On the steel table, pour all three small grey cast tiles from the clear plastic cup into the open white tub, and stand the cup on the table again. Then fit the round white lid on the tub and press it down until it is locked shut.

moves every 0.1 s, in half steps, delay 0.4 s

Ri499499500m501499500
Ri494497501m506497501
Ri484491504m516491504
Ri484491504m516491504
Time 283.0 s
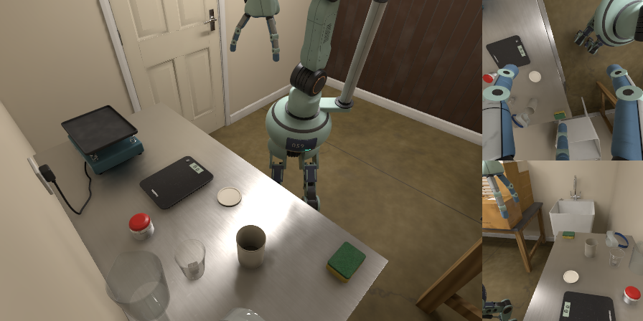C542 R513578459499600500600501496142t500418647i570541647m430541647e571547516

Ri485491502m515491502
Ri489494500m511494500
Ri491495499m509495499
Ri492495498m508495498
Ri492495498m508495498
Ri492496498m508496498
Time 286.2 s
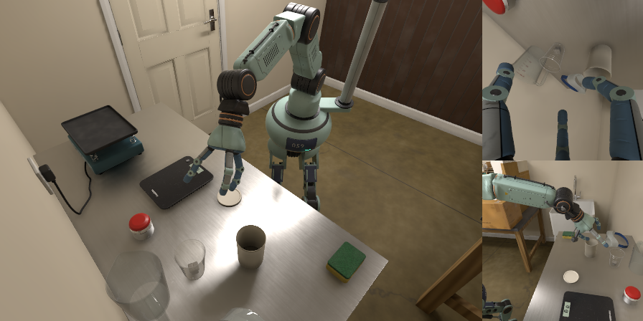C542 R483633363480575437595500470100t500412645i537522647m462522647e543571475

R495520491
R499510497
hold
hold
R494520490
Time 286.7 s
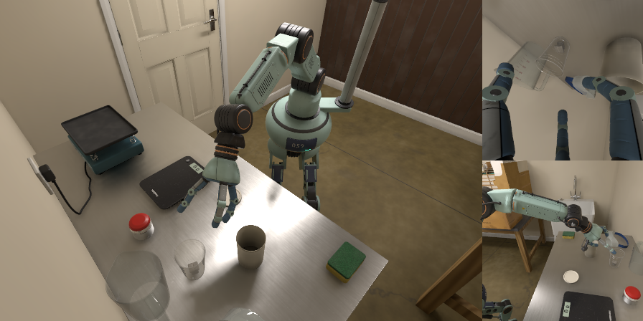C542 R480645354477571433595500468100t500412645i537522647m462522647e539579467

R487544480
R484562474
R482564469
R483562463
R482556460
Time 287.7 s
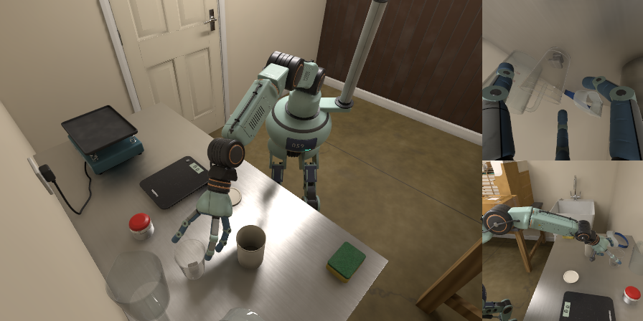C542 R474665342478571433595500468100t500412645i537522647m462522647e532600456

hold
hold
hold
Rt500501500i497498501m504498500
Rt500511504
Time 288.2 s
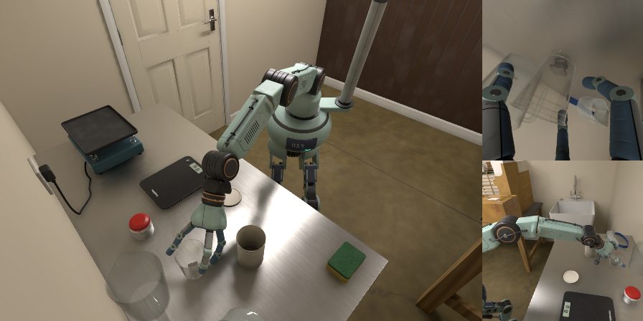C542 R471669339477571433595500468100t500412645i537522647m462522647e529609454

Ri497498501m504498500
Rt500511504i496498500m504497500
Rt500511503i495498500m504497500
Rt500511503i495497500m504497500
Rt500511503i496497500m504498500
Rt500511502i496497500
Ri495497500
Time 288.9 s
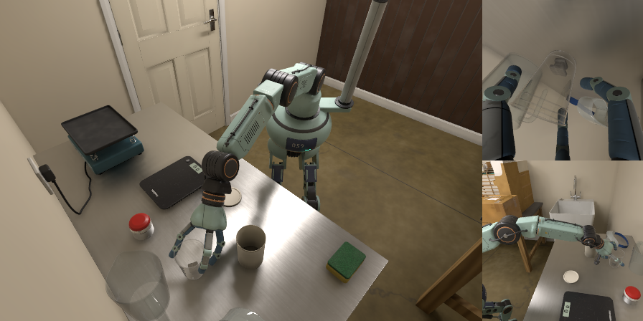C542 R471669339477571433595500468083t500426650i533519647m468518647e529609454

Rt500508501i495498500m503498500
Rt500508500i495497499m504497499
Rt500508500i496498499m505495499
R500496500t500508500i495497498m505494498
R500472500t500509500i495496498m504492498
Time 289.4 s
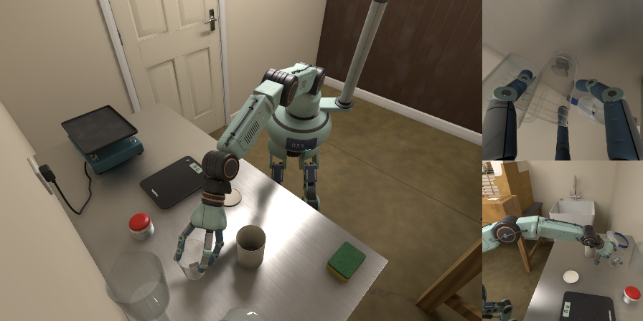C542 R471669339477571433595500468068t500439652i527515647m471518647e529609454

R500440500t500510500i495495498
R500412500
R504398502498500499500
R520396501494502490500
R540406500489504481500
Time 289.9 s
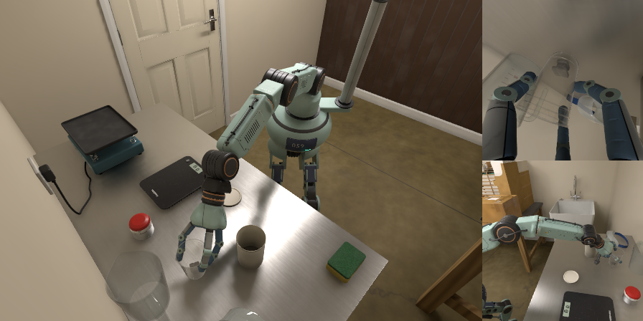C542 R471665339477571433595500468062t500444652i524515647m471517647e529607455

R569430500479508470500
R590464502474512458500
R598484503473514451500
R595494502476512448500
R589498501480510446500
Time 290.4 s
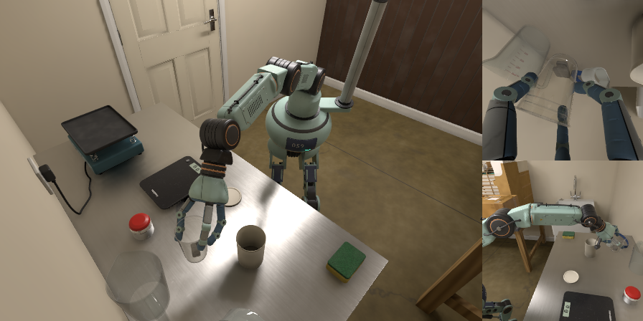C542 R477639339482568429593489466061t500445652i523515647m471516647e534594459

R587500500481508444500
R582500500482506445500
R580500499482504445500
R569500500486502451500
R555500500490502457500
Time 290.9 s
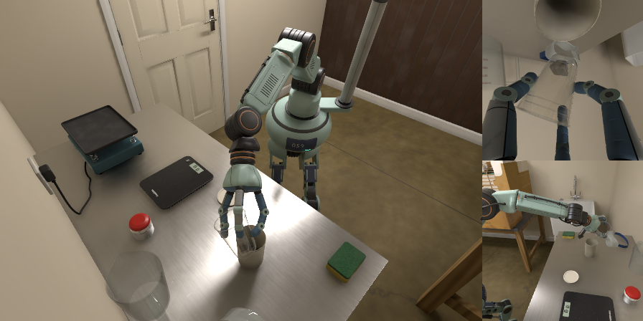C542 R503636339502554416572441463061t500445652i523515647m471516647e543579466

R540500500492500467500
R525500499494500479500
R513500500498500490500
R506500501
hold
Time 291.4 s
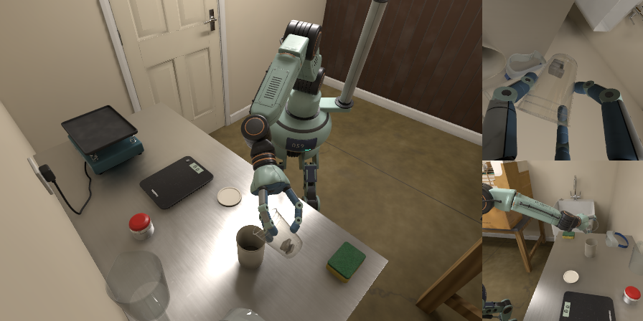C542 R523636339521537410534411471061t500445652i523514647m471516647e546577467

hold
R492504503499500488500
R484508506501500476500
R479510506502500468500
R479508506501498465500
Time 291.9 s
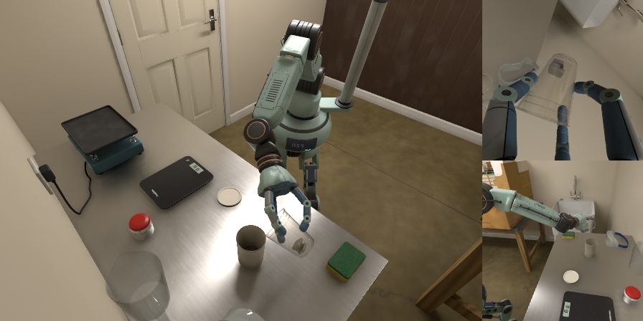C542 R525636339523536409530409472061t500445652i523514647m471516647e546577467

R480510508502498463500
R480510508504498464500
R480508508503498466500
R481506506503496466500
R481506506504496464500
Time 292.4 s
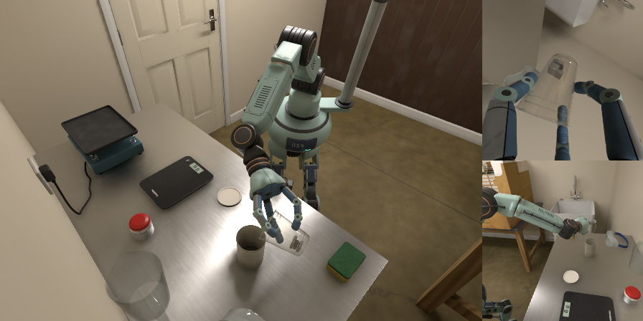C542 R521638341532530410503405470061t500445652i523514647m471516647e540582465

R484506506504496464500
R484504506506494465500
R484502506508492466500
R484502506507492468500
R484502506508492466500
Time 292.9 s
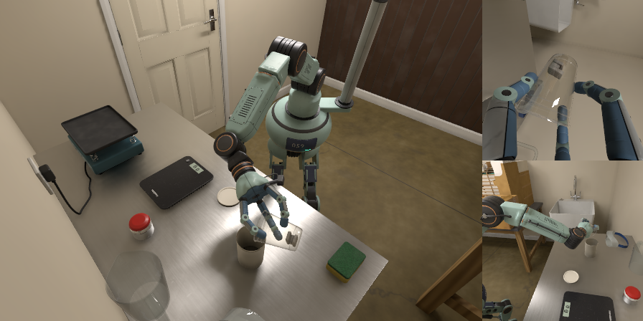C542 R516640343543521412473410465061t500445652i523514647m471516647e533589463

R484502506508490466500
R483502503509490467500
R483502503509490467500
R483502503509490469500
R486502502508492475500
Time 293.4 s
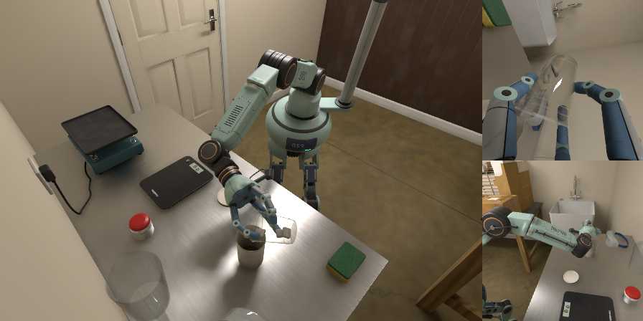C542 R512640345555513418450426455061t500445652i523514647m471516647e526599460

R490502502505494480500
R495500502503498488500
hold
hold
hold
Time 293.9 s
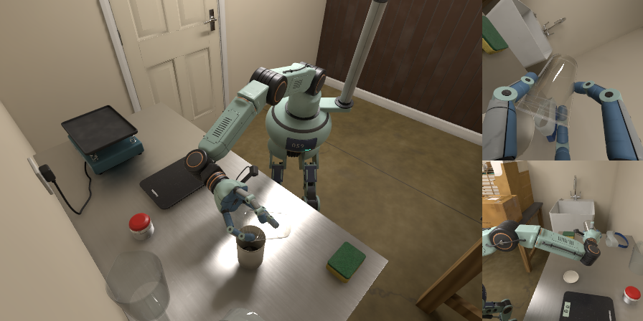C542 R508640345564504423437446445061t500445652i523514647m471516647e520611458

R510498498495504520500
R521494494489510541500
R530488493485514557500
R533488492483514567500
R529488492482514574500
R524488492486514575500
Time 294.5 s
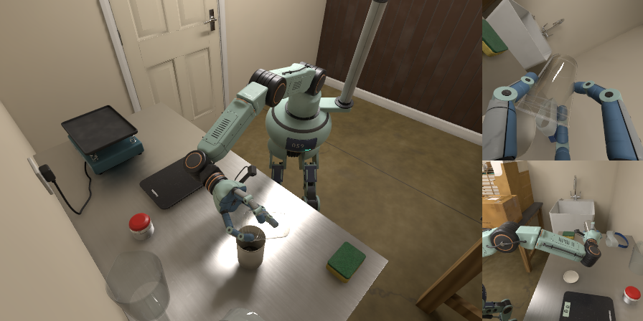C542 R509640345562507422440439447061t500445652i523514647m471516647e523605459

R508486497493508574500
R490486502498502577500
R471484504504500578500
R463484507510498576500
R457486506512494575500
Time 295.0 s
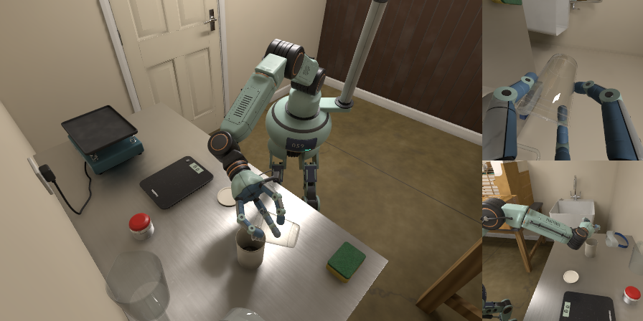C542 R516637343540527412486407465061t500445652i523514647m471516647e536584465

R450488507512492575500
R439498506516492572500
R428504505520488572500
R411520501528482567500
R398536499532480558500
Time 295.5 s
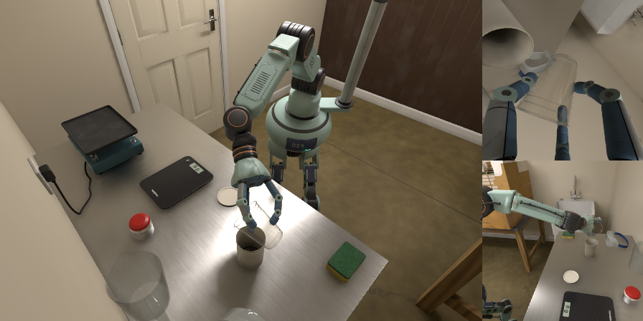C542 R506634344514551415552424463060t500445652i523514647m471516647e541577469

R401558498532482549500
R417574497528486538500
R445588498518492522500
R473594496508496511500
R491594496
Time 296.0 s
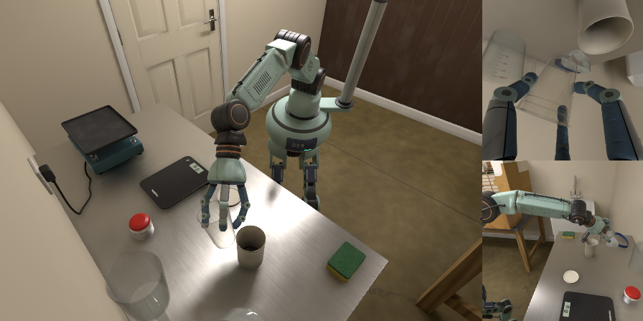C542 R482639345489569429591477464060t500445652i523514647m471516647e533590462

R499586497
R501558498
R500532500
hold
R500502500
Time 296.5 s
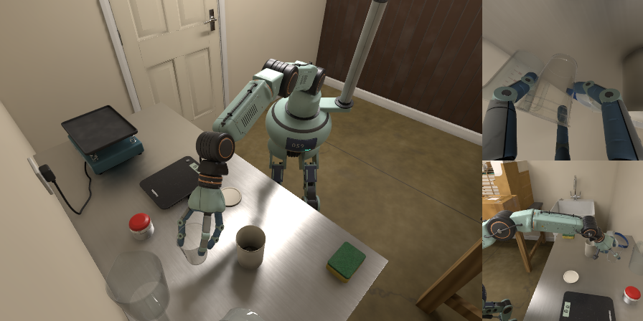C542 R472663344483575436595495469060t500445652i523514647m471516647e529604456

R500502500
hold
Rt500492498i504502500m495503500
Rt500490499i505503501m494504501
Rt500490499m494504501
Rt500490498i505502501m494504501
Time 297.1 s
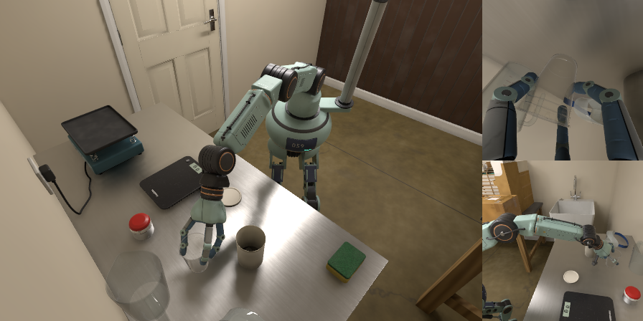C542 R472669344482575436595496469060t500446652i523515647m471516647e529605456

Rt500490498i504502500m495503500
Rt500490497i504501499
R500500500t500492498i504502500m496502499
Rt500493498i505502500m496502499
Ri505502500m497502499
